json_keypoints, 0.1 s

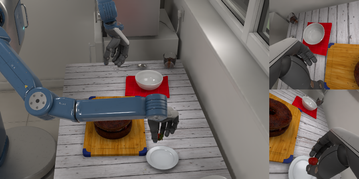R 796 -594 140, 1 -1 -100, 41 91 0, 28, tips 22 40 177, 30 87 177, 6 92 179, -18 84 173, -39 87 155. L 635 -136 240, -35 -25 -90, -72 -54 43, 64, tips 21 -24 176, 30 -109 178, 6 -109 178, -18 -110 173, -39 -112 155. Camera 568 -1673 1145, 10 81 -57, 99 -11 1
{"right": {"points": [794.5, -593.5, 260.4, 785.9, -616.2, 140.5, 805.6, -572.7, 140.4], "thumb": [21.6, 40.5, 176.6], "index": [29.7, 87.3, 177.3], "middle": [5.9, 91.6, 178.5], "ring": [-17.8, 84.2, 173.0], "little": [-39.3, 87.4, 154.9]}, "left": {"points": [676.1, -105.6, 347.9, 604.4, -158.8, 257.5, 664.8, -113.5, 221.6], "thumb": [20.9, -24.1, 176.3], "index": [29.6, -108.5, 177.9], "middle": [5.6, -109.5, 177.8], "ring": [-17.6, -110.1, 172.7], "little": [-39.4, -112.2, 155.2]}}

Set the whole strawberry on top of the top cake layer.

{"right": {"points": [764.0, -558.7, 272.0, 757.8, -572.9, 151.9, 771.2, -543.3, 152.1], "thumb": [20.6, 45.0, 175.7], "index": [29.7, 87.0, 176.9], "middle": [5.6, 87.6, 177.6], "little": [-39.2, 87.3, 154.9]}, "left": {"points": [676.2, -105.7, 347.8, 604.7, -158.8, 257.2, 664.9, -113.6, 221.5], "thumb": [21.0, -24.2, 176.3], "middle": [5.6, -109.7, 177.8], "ring": [-17.6, -109.5, 172.6], "little": [-39.4, -112.1, 155.0]}}
